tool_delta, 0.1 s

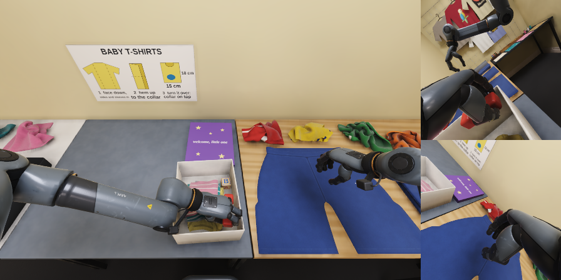R 373 505 298, 1 100 0, -26 0 97, 30, tips 17 24 123, 26 70 125, 6 70 124, -15 70 121. L 57 618 192, 38 93 -4, -92 38 7, 30, tips 16 -22 123, 25 -68 124, 6 -69 125, -14 -42 57. Base. Head 0 49. Camera 748, 0 75 66, 100 0 0

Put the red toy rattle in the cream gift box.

R500500500500500500499t500500500i501501499m500501500r500499500 L500502503500500500485t502479494i499510497m500511496r500501500 B500500500 E500500
